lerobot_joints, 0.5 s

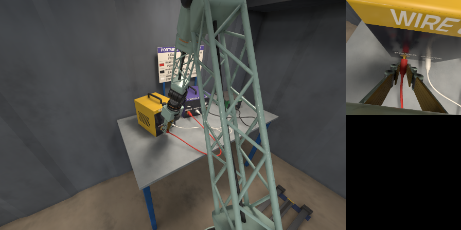R joints 17 30 123 44 15 -74, 731 -155 76, 32 9 -94, 26 -97 0, 23. Torso joints 28. Base. Camera 58 166 678, 74 -41 -54, -49 -87 0
{"j1.pos": 17.2, "j2.pos": 30.3, "j3.pos": 122.6, "j4.pos": 44.3, "j5.pos": 14.6, "j6.pos": -74.2, "grip.pos": 13, "t1.pos": 27.6, "forward.pos": 0.0, "left.pos": 0.0, "turn_left.pos": 0.0}

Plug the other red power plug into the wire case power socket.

{"j1.pos": 16.6, "j2.pos": 30.9, "j3.pos": 121.2, "j4.pos": 42.7, "j5.pos": 14.9, "j6.pos": -72.0, "grip.pos": 0, "t1.pos": 27.6, "forward.pos": 0.0, "left.pos": -0.1, "turn_left.pos": 0.0}
